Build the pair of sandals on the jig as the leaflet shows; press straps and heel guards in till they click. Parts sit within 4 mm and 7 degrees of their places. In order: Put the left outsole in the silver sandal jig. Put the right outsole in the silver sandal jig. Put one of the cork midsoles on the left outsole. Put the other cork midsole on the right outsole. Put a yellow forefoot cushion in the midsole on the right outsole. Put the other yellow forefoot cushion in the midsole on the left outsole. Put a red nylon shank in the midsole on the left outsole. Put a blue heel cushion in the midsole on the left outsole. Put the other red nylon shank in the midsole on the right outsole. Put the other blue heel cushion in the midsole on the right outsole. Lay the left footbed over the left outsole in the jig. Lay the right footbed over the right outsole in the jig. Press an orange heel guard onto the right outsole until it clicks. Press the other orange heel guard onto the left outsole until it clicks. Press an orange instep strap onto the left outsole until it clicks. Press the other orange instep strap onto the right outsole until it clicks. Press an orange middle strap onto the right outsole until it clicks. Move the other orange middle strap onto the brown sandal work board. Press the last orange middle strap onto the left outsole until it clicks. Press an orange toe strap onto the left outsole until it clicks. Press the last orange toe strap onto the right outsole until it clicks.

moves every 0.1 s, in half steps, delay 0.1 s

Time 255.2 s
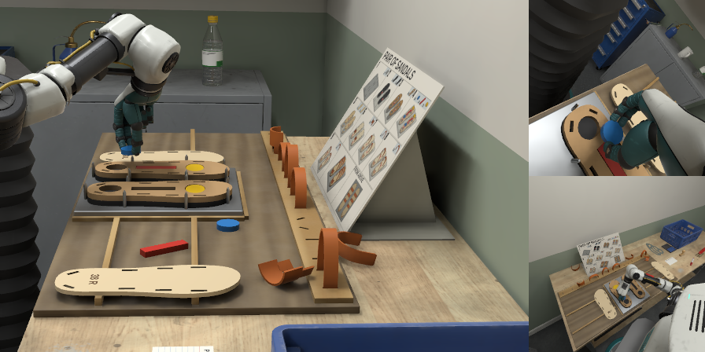C516 R440609661503600501449501586031t515525624i523571625m506571625r490542556l478542551e398576591

R469520490497492505500
hold
R499502502499498502500
hold
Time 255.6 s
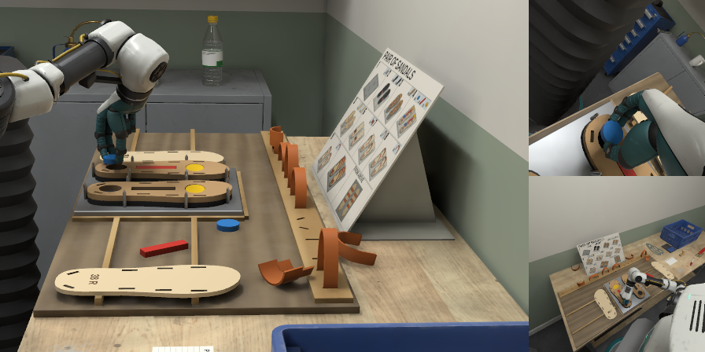C516 R434612659500600499445501583031t515525624i523571625m506571625r490542556l478542551e394572586

hold
R505508503
R510518503t500509498i500494499m500495499
R507516503t500503500i500498500m500498500
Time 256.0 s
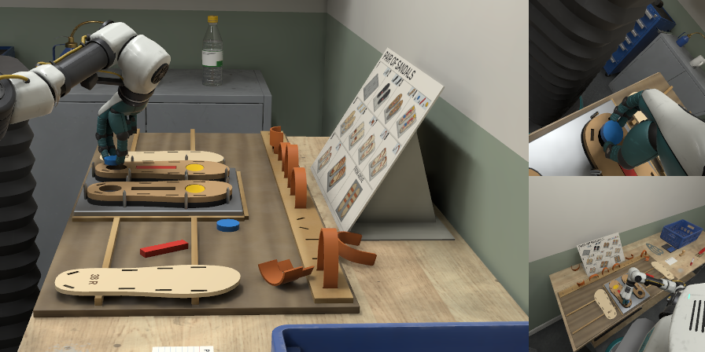C516 R435613659500600500444500583031t515525624i523571625m506571625r490542556l478542551e394573586

Rt500499500i500501500m500501500
Rt500497500i499504500m500503500
Rt500496500i500505500m500505500
Ri500504500
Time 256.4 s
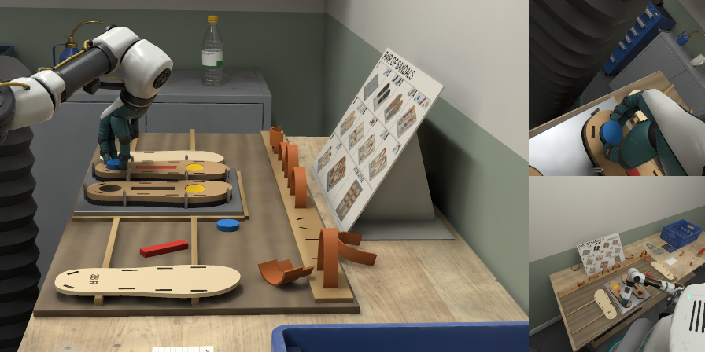C516 R435614659500600500444500583036t515522624i523573625m506573625r490542556l478542551e393576589

Rm500503500
hold
hold
Rt501498500
Rm500501500
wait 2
Rm500501500
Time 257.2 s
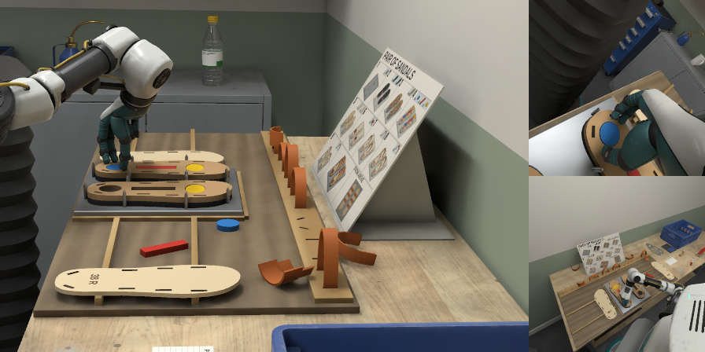C516 R435614659500600499444500583042t516520624i524576625m506576625r490542556l478542551e393576589

R500492504
R497478510
R495474520t500499500m500499500r500499502l500499501
R492484531t499499500r501497503l501498505
R491498538r500499506l500499504
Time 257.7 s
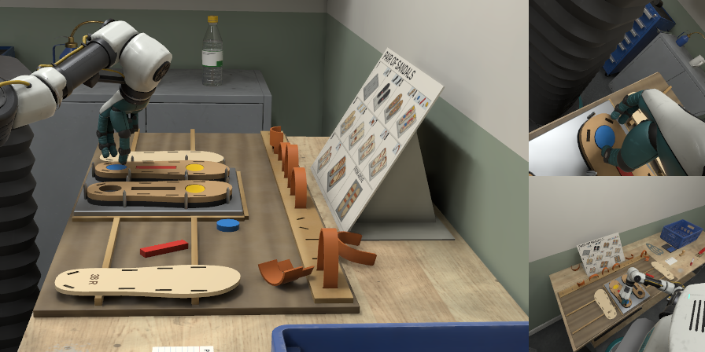C516 R435611660500600499444501583043t516519624i524576625m506576625r490542557l478541551e394576589

R490508535t499499500r500499504l501498504
R492508525r500500503l500499504
Rr500500502l501499504
R500500504r500500502l500501503
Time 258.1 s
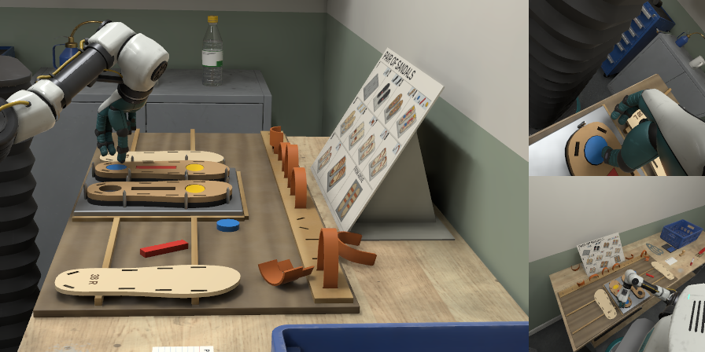C516 R433613666500600500444500583043t515518624i524576625m506576625r490540562l478539557e391586600

Rr500500502l500500502
Rr500500502l500500501
Rr500500502
R498500504
R498502504
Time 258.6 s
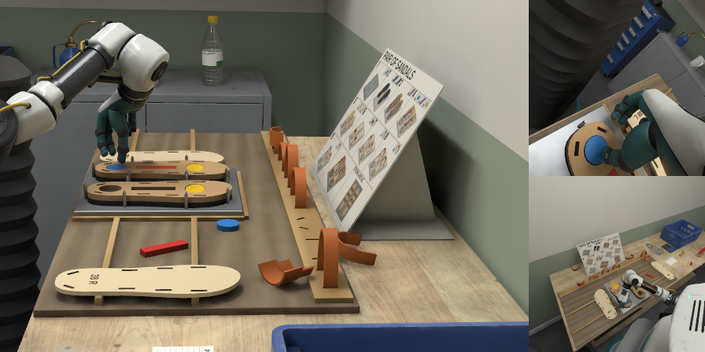C516 R433613666500600499444500583043t515518624i524576625m506576625r490540565l478539560e391587601

R498506504
hold
R498504504
hold
